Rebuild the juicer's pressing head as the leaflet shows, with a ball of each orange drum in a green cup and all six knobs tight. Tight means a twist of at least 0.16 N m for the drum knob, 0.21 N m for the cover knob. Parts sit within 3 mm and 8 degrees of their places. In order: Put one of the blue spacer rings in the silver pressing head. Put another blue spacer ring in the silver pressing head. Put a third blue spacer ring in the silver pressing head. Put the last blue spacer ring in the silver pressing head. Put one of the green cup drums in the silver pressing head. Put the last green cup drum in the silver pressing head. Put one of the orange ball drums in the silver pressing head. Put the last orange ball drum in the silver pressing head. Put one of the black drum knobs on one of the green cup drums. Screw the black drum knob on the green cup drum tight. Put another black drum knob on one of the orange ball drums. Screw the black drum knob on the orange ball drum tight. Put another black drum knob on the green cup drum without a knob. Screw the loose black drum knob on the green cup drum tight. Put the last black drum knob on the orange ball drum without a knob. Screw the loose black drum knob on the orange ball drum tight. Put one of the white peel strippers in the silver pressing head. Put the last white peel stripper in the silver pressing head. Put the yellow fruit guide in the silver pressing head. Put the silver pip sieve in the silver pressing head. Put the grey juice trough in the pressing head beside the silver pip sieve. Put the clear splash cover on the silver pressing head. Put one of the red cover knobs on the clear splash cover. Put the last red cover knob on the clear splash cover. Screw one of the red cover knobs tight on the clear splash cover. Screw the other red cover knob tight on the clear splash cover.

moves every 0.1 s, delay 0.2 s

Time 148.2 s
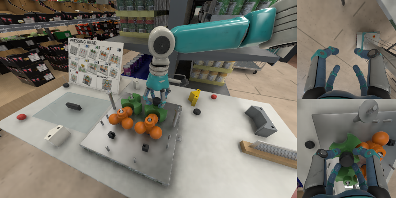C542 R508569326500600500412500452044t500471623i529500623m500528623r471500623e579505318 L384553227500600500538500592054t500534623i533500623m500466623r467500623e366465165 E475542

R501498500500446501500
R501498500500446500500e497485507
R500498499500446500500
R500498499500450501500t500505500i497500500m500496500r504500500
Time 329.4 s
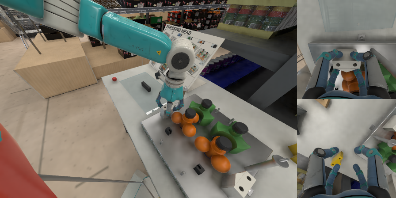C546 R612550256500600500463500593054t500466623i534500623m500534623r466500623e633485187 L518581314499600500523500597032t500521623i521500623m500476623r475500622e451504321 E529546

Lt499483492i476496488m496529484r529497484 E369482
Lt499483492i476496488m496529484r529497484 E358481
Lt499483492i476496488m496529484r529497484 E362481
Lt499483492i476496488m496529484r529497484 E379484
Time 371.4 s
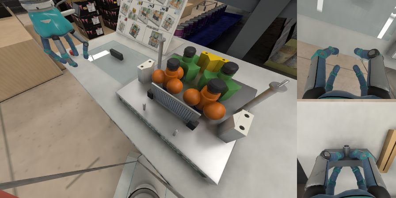C554 R661552249500600500400500497022t500483621i518500623m500518622r481500622e642455195 L436548326500600500594499535054t500533623i533500623m500466623r467500623e374477293 E515554

R495493503499502500500t501515491i468502477m505468477r529502481
R488489509500504500500t501514492i468502478m505468478r529502482
R477484517500508500500t501514492i468502477m505469478r529502481
R466480524500511500500t501514492i468502477m505468478r529502481
R458478530500513500500t501514492i468502478m505468478r529502482
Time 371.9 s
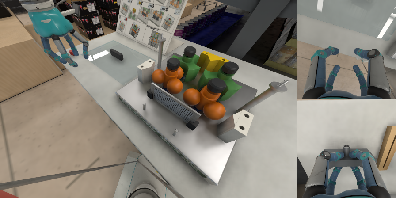C554 R658550251500600500400500500022t500483621i518500623m500518622r481500622e642454195 L436548326500600500594500535054t500533623i533500623m500466623r467500623e374477293 E515554

R455477533500514500500t501514492i468502477m505469478r528502481
R454478534500514500500t501514492i468502477m506469478r528502481
R453478534500515500500t501514493i468503478m506469478r528502482
R452478533500515500500t501514492i468503477m506469478r528503482
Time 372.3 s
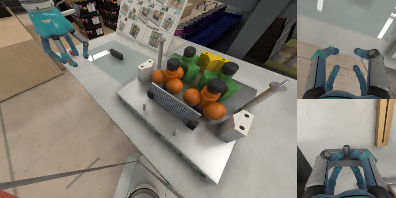C554 R642542263500600500402500518022t500483621i518500623m500518622r482500622e643455199 L436548326500600500594499535054t500533623i533500623m500466623r467500623e374477293 E515554

R452479532500515500500t501514492i468503477m506469478r528503482
R450480530500515500500t501514492i468503477m506469478r528503482
R449480528500515500500t501514492i468503477m506469478r528503482e494510541
R447481525500514500500t501514492i468503477m506469478r528503482e491507543
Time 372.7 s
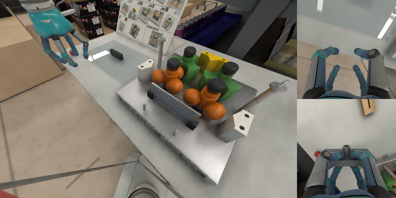C554 R622533278500600500408500539022t500483621i518500623m500518622r482500622e643460212 L436548326500600500594499535054t500533623i533500623m500466623r467500623e374477293 E515554

R445483522500514500500t501514493i468503478m506469478r527503483
R444485519500515500500t501513493i468503478m507469478r527503483
R444485517500515500500t501513493i468503478m507469478r527503483
R442486513500515500500t501513493i468503478m507469478r527503483
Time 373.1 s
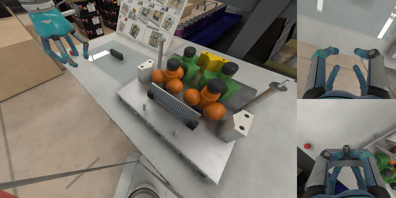C554 R599526289500600500419500558022t500483621i518500623m500518622r482500622e639464230 L436548326500600500594500535054t500533623i533500623m500466623r467500623e374477293 E515554

R441488509500515500500t501513493i468503478m507469478r527503483
R440490506500515500500t501513493i468503478m507469478r527503483
R440492503500515500500t501513493i468503478m507469478r527503483
R439493499500515500500t501513493i468503477m507469478r527503483
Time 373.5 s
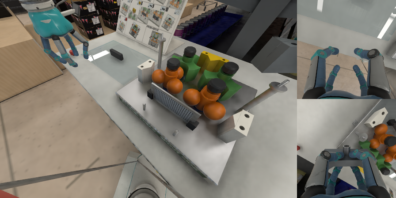C554 R574521295500600500433500575022t500482621i518500623m500518622r482500622e629468249 L436548326500600500594500535054t500533623i533500623m500466623r467500623e374477293 E515554

R439493497500515500500t501513493i468503477m507469478r526503483
R440494494500515500500t501513493i468503477m508469478r526503483
R441497490500515500500t501513493i468503477m508469478r526503483
R443499484501514500500t502513493i468503477m508469477r526503483
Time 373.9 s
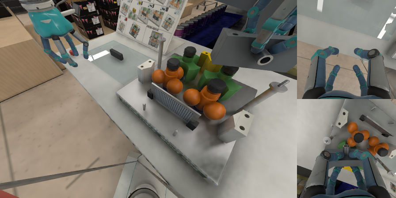C554 R548519295500600499451501587022t500482621i518500623m500518622r482500622e613471266 L436548326500600500594500535054t500533623i533500623m500466623r467500623e374477293 E515554

R447502479501514500500t502513493i468503477m508469477r526503483
R454506475500513500500t502513493i468503477m508469477r526503483e461505515
R461511474500512500500t502513494i468503478m508469478r526503484
R469519476500511501500t502513494i468503478m508469478r526503484
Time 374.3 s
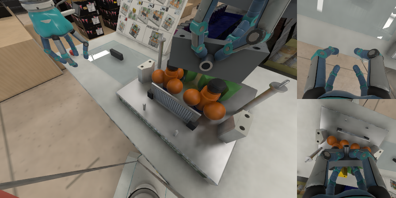C554 R523520289500600500471500596022t500482621i518500623m500518622r482500622e594473277 L436548326500600500594500535054t500533623i533500623m500466623r467500623e374477293 E515554

R476527480500511501500t502513493i468503477m508469478r526503484
R484533487500511500500t502513493i468503477m508469478r525503484
R490533492500509500500t502513493i468503477m509469478r525504484
R496526496500506500500t502513493i468503477m509469478r525504484
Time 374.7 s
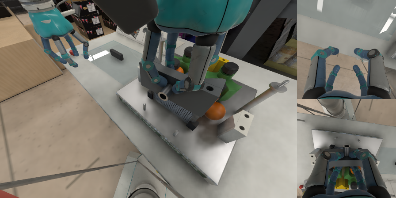C554 R509529280500600499488501599023t500482621i518500623m500518622r482500622e581479280 L437548326500600500594499535054t500533623i533500623m500466623r467500623e374477293 E515554

R499516498t502512493i468503477m509469478r525504484
R500506499500501500500t502512493i468504477m509469478r525504484
Rt502512493i468504477m509469477r525504484
Rt502512493i468504477m509469477r525504484
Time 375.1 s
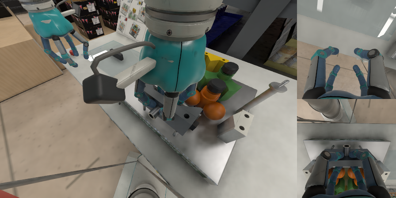C554 R507541278500600499497501600023t500482621i518500623m500518622r482500622e578486278 L437548326500600500594499535054t500533623i533500623m500466623r467500623e374477293 E515554

Rt502512494i468504478m510469478r525504485
R500499499501500500500t502511494i469504479m510470479r524504485
R500501498502500501500t502511495i470504480m510471481r523504486
R500503498503500501500t501510495i471504481m509472481r523504486
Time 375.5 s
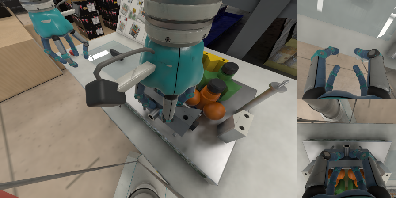C554 R507541278500600499498501600023t500482621i518500623m500518622r482500622e578487278 L436548326500600500594499535054t500533623i533500623m500466623r467500623e374477293 E515554

R500506498t501510495i472504482m509472482r522504487
R499509499t501510495i472504482m509473482r522504487
R499512499t501509495i472504482m509473482r522504487
R500514499t501509495i473504482m509473483r522504487
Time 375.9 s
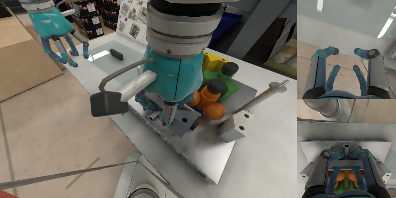C554 R507543278499600502498498600023t500482621i518500623m500518622r482500622e579488278 L436548326500600500594499535054t500533623i533500623m500466623r467500623e374477293 E515554

R500513499t501509495i473504482m509473483r521504487
R500509499t501509495i473504482m509474483r521504487
R500504499t501509496i473504483m509474483r521504487
Rt501509496i473504483m509474484r521504488
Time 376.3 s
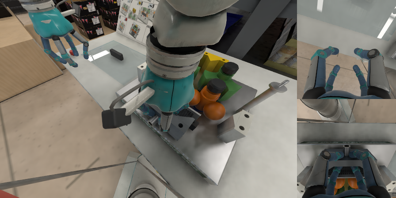C554 R507550278499600502498498600023t500482621i518500623m500518622r482500622e579491277 L436548326500600500594499535054t500533623i533500623m500466623r467500623e374477293 E515554

Rt501509496i473505483m509474484r521505488
Rt501509496i473505483m509474484r521505488
Rt501506497i481502490m504481490r514502493 L501498501
R500499500t500501499i495501498m502495498r504501498 L504496504500501500500
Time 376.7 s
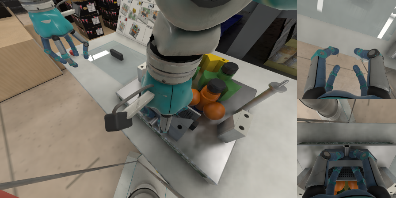C554 R507551278499600502498497600023t500482621i518500623m500518622r482500621e579492276 L436548326500600500594499535054t500533623i533500623m500466623r467500623e374477293 E515554

R500498500t500499500i501500500m500501500r499500500 L509496510500503500500
Rt500498500i502500500m500502500r498500500 L516500521500505500500
R500496500t500497500i503500500m500502500r498500500 L522505530500507500500t500499500i498500500m500502500r501500500
R500489500t500498500i502500500 L522508534500507500500t500494499i491500498m500509498r509500498
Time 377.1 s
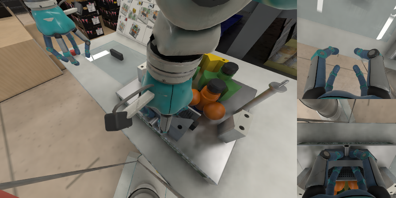C554 R507551278499600502498498600025t500481621i519500623m500519623r480500622e579492276 L438548328500600500594499533054t500533623i533500623m500466623r467500623e376478295 E515554

R500481500m500501500 L521508535500507500500t500496500i497500500m500504500r504500500
R502474500500498500500 L523507538500508500500t500495499i492500498m500508498r508500498
R505470502500496499500 L526505541500509500500t500501501i501500501m500499501r499500501
R512471505500494499500t500499501i503500500m500502500r498500501 L526504540501508500500t500501501
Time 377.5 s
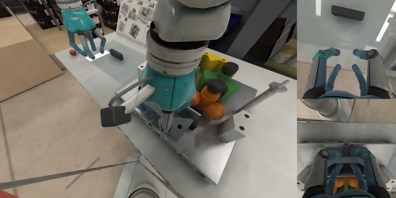C554 R507547278499600502498498600030t500478621i522500623m500522623r478500622e579490277 L447551342500600500597500524045t500529622i528500622m500471622r472500622e388483303 E515554

R518474509500493500500t500497501i505500500m500504500r496500501 L522504534501507500500i503500501
R525479513500492500500t500496501m500504500r495500501 L515505522501505500500
R531483516500491500500 L508504512501503500500
R539486519499490500500 L503502505
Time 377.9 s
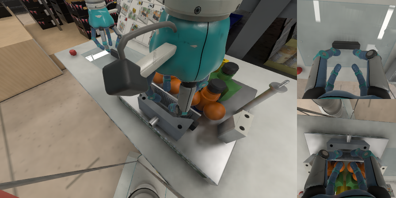C554 R511535280500600502490497599033t500477622i524500623m500523623r477500622e584483278 L458554359500600499599500512046t500530623i529500623m500471623r471500623e406486311 E515554

R545487520499489499500t500497500i503500500m500503500r497500500
R546488515500489499500
R543489508500490500500i502500500e538484481 L499498498
R540489498499490500500e536485479
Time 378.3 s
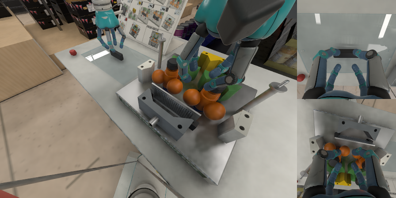C554 R528530288500600502475498597039t500473623i527500623m500526623r473500623e599477274 L460556363500600500600500509046t500530623i529500623m500471623r471500623e410486312 E515554

R540490491500490500500t500498500i502500500m500502500r498500500
R546490484500489499500
R553490480499488499500
R557490478499487500500
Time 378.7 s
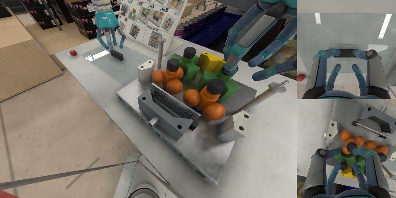C554 R546526289499600502460498592044t500471623i529500623m500529623r471500623e614471265 L460556362500600500600500509046t500530623i529500623m500471623r471500623e410487312 E515554

R557491478499487500500t500496500i504500500m500504500r496500500
R557492478500486500500
R555492478500486500500i503500500
R552494479499488500500
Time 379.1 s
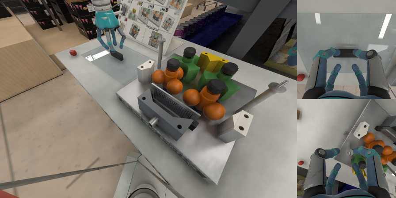C554 R570522280500600501444499583048t500469623i531500623m500530623r469500623e632465245 L460556362500600500600500509046t500530623i529500623m500471623r471500623e410487312 E515554

R544496482499490500500
R530499489500493500500
R517500494500495500500
R507500497
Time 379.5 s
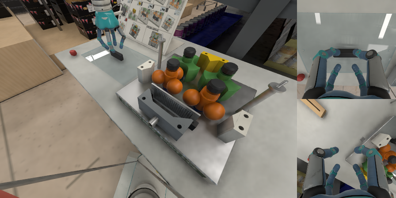C554 R592520272500600500430500571054t500466623i534500623m500533623r466500623e642457221 L460556362500600500600500509046t500530623i529500623m500471623r471500623e410487312 E515554

hold
hold
hold
hold
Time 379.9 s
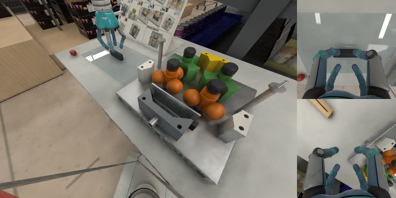C554 R596521270499600500427500568054t500466623i534500623m500534623r466500623e642455216 L460556362500600500600500509046t500530623i529500623m500471623r471500623e410487312 E515554

L500498500
hold
L500498500
L500498500
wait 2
L500503499
L500508498
L500515498
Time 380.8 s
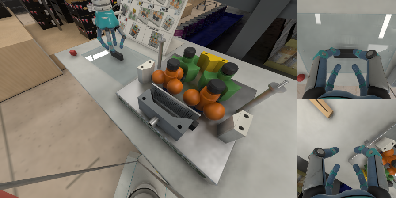C554 R596521270500600500427500568054t500466623i534500623m500534623r466500623e642455216 L460556363500600500600500509046t500530623i529500623m500471623r471500623e410487312 E515554

L500518499
L500515500
L500510500
L500504499
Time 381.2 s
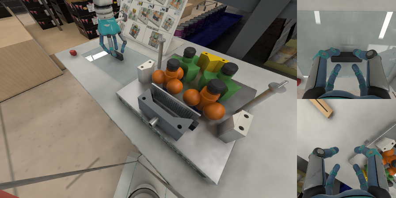C554 R596521270500600500427500568054t500466623i534500623m500534623r466500623e642455216 L460562362500600500600500509046t500530623i529500623m500471623r471500623e412490311 E515554

hold
hold
Lt500495500i496500500m500504500r504500500
Lt500487500i488500500m500512500r512500500
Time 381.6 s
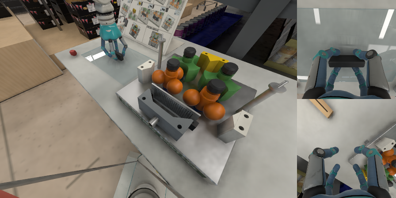C554 R596521270500600500427500568054t500466623i534500623m500534623r466500623e642455216 L460566362500600500600500509046t500530623i529500623m500471623r471500623e413491311 E515554

Lt500487500i488500500m500512500
Lt500487500i488500500m500513500r512500500
Lt500496498i494500498m500506498r506500498
Lt500490494i487500493m500514493r514500493
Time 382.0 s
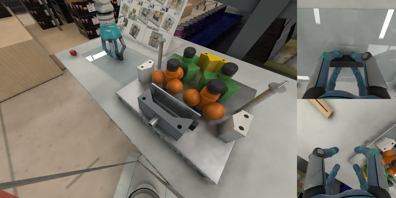C554 R596521270500600500427500568054t500466623i534500623m500534623r466500623e642455216 L460566362500600500600500509027t500520624i521500624m500479624r479500624e413491311 E515554

Lt500484489i478500486m500523485r523500485
Lt500482489i477500486m500523485r523500485
R500498499 L500496500t500483491m500522487r522500487
L500491500t500484491i479500487
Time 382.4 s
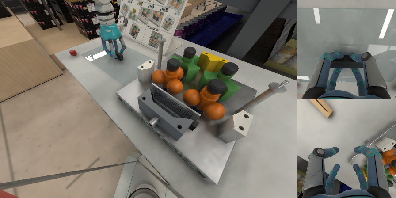C554 R596521270500600500427500568054t500466623i534500623m500534623r466500623e642455216 L460566362500600500600500509023t500518623i518500622m500482623r481500623e413491311 E515554

L500486499
L500483499t500482490i476500486m500525485r525500485
L500483499t500483491i478500487m500523486r523500486
L501487499t500481489i475500484m500526483r526500483
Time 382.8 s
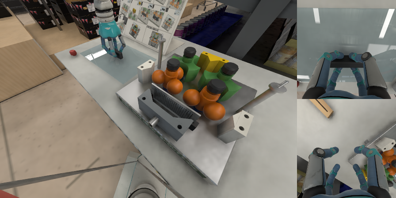C554 R596521270500600500427500568054t500466623i534500623m500534623r466500623e642455216 L460563362500600500600500509023t500518623i518500622m500482622r481500622e412490311 E515554

Lt500479487i472500482m500529481r529500481
Lt500478486i471500480m500530479r530500479
hold
L500496499
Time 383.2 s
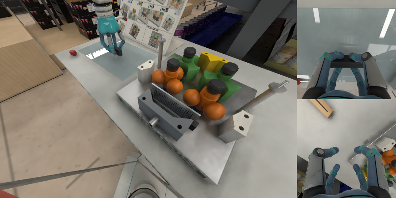C554 R596521270500600500427500568054t500466623i534500623m500534623r466500623e642455216 L460560362500600500600500509022t500517622i518500622m500482622r481500622e411488312 E515554

L500490499500501500500
L500482499
L501469499
L502458498
L504452496500501500500
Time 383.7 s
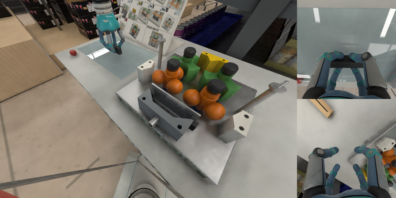C554 R596521270500600500427500568054t500466623i534500623m500534623r466500623e642455216 L460557362500600500600500508022t500517622i518500622m500482622r481500622e410487312 E515554

L508451493
L511454490
L514458488500501500500
L517464485
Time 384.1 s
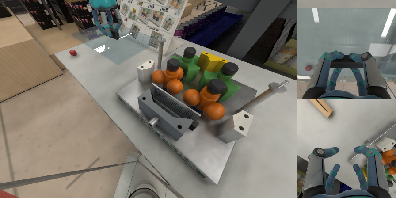C554 R596521270500600500427500568054t500466623i534500623m500534623r466500623e642455216 L462539361500600500600500507022t500517622i518500622m500482622r482500622e408478313 E515554

L521470483
L525478481
L528484478500501500500
L535488473
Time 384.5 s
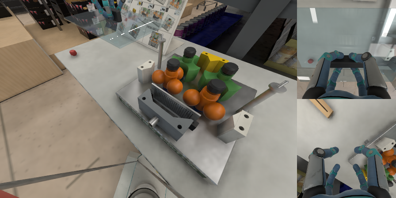C554 R596521270500600500427500568054t500466623i534500623m500534623r466500623e642455216 L469525355500600500600500507022t500517622i518500622m500482622r482500622e409472315 E515554

L542490468500501500500
L547490466
L550490465500501500500
L551493465
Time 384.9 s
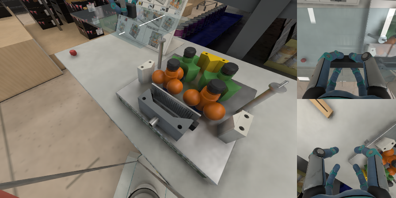C554 R596521270500600500427500568054t500466623i534500623m500534623r466500623e642455216 L484521345500600500600500505022t500517622i518500622m500482622r482500622e418471317 E515554

L550495466499501500500e544504499
L550497466
L550499465500501499500
L548502464
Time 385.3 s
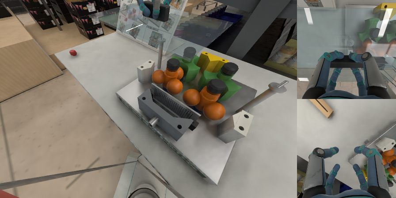C554 R596521270500600500427500568054t500466623i534500623m500534623r466500623e642455216 L506519331499600500600501504022t500517622i518500622m500482622r482500622e435471318 E515554

L546503464500501500500
L540504467
L531506474500501500500
L518507484
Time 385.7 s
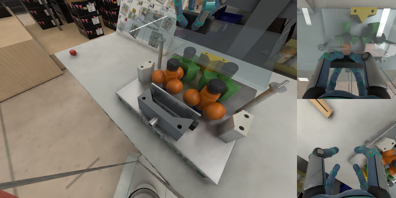C554 R596521270500600500427500568054t500466623i534500623m500534623r466500623e642455216 L527520316500600500600500503022t500517622i518500622m500482622r482500622e455472314 E515554

L508506492
L502503497t500479487i471501480m499530478
L500499499i471501480m499530478
Li471501480m499530478
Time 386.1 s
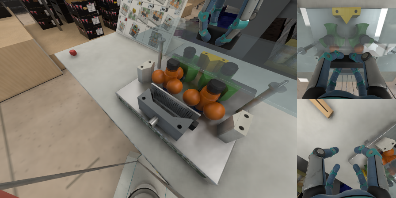C554 R596521270500600500427500568054t500466623i534500623m500534623r466500623e642455216 L536524309500600500600500502022t500517622i518500622m500482622r482500622e464473310 E515554

Li471501480m499530478
Li471501480m499530478
Li471501480m499530478r531501478
L500499499t500480488i472501481m499529480r529501480
L500503499500500501500t500481489i473501482m499528481r528501481
L499506499i474501483m499527482r528501482
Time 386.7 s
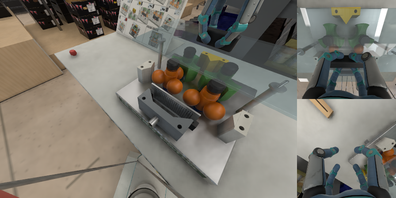C554 R596521270500600500427500568054t500466623i534500623m500534623r466500623e642455216 L536525308500600500600500502022t500517622i518500622m500482622r482500622e464474310 E515554

L499506499t500482490i474501484m499527483r527501483
L499507499i475501484m498527483r527501483
L500508499i475501484m498526483r526501483
L500507499i475501485m498526483r526501484
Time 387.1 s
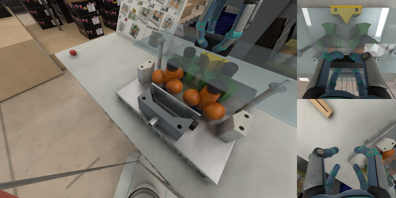C554 R596521270500600500427500568054t500466623i534500623m500534623r466500623e642455216 L536528308499600499600501502022t500517622i518500622m500482622r482500622e464475310 E515554

Lt500483491i475501485m498526483r526501484
Li476501485m498526483r526501484
Li476501485m498526483r526501484
Li476501485m498526483r526501484
L500503499i476501485m498526483r526501484
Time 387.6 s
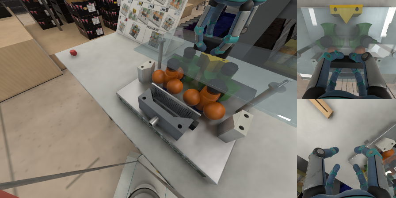C554 R596521270500600500427500568054t500466623i534500623m500534623r466500623e642455216 L536529309500600500600500502022t500517622i518500622m500482622r482500622e464476310 E515554

L500498499i476501485m498526483r526501484
L500492499i476501485m498526483r526501484
L500486499i476501485m498526483r526501484
L500486499i476501485m498526483r526501484
L500491499i476501485m498526483r526501484
Li476501485m498526483r526501484
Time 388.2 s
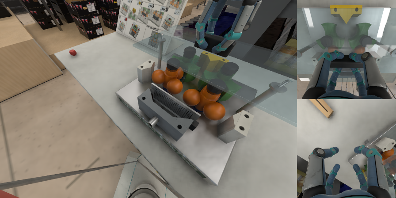C554 R596521270500600500427500568054t500466623i534500623m500534623r466500623e642455216 L536527308499600499600501502022t500517622i518500622m500482622r482500622e464475310 E515554

Li476501485m498526483r526501484
Li476501485m498526483r526501484
Li476501485m498526483r526501484
Li476501485m498526483r526501484
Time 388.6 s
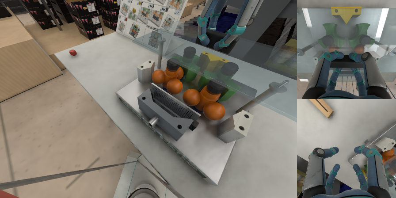C554 R596521270500600500427500568054t500466623i534500623m500534623r466500623e642455216 L536526309499600499600501502022t500517622i518500622m500482622r482500622e464474310 E515554

L499497498i476501485m498526483r526501484
Li476501485m498526483r526501484
Li476501485m498526483r526501484
L500496499i476501485m498526483r526501484
Li476501485m498526483r526501484
L500497499i476501485m498526483r526501484
L500500499i476501485m498526483r526501484
L500503499501500500500i476501485m498526483r526501484
